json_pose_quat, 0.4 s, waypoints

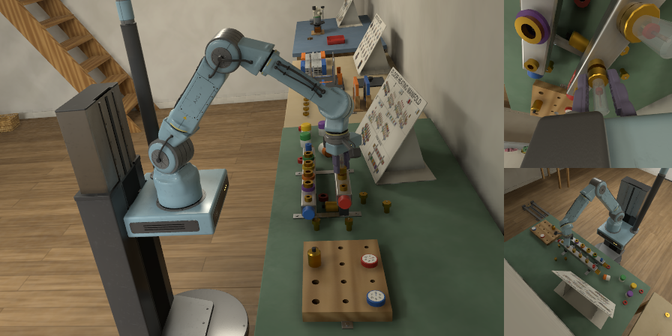R 579 -104 962, 0 1 -100, 76 65 0, 26. Base. Camera 538 -1337 1591, -15 89 -44, 99 11 -11
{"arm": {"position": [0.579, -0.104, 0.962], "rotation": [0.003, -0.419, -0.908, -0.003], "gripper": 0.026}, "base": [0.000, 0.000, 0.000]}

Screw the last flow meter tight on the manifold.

{"arm": {"position": [0.577, -0.094, 0.960], "rotation": [0.005, -0.766, -0.643, 0.000], "gripper": 0.000}}
